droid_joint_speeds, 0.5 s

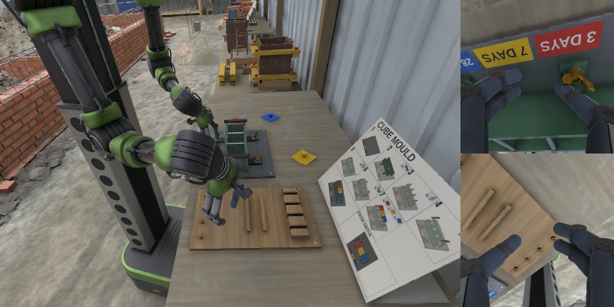R joints 24 7 105 42 -105 105, 493 -322 1013, 0 0 -100, -42 -91 0, 39, tips 0 -29 145, 12 28 147, -12 28 146. L joints -47 -27 114 -41 -104 -44, 296 136 898, 31 -2 -95, 6 100 0, 41, tips 0 30 145, 12 -28 147, -12 -28 147. Torso joints 772. Base. Camera 637 -702 1500, -25 76 -60, 96 27 -6

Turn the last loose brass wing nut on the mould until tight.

[0.00, 0.00, 0.00, 0.00, 0.00, 0.00, 0.69, 0.000, 0.000, 0.000, 0.000, 0.000, 0.000, 0.000, 0.000, 0.000, -0.07, -0.03, 0.02, 0.02, -0.04, 0.06, 0.71, 0.000, 0.000, 0.000, 0.000, 0.000, 0.000, 0.000, 0.000, 0.000, 0.000, 0.000, 0.000, 0.000]
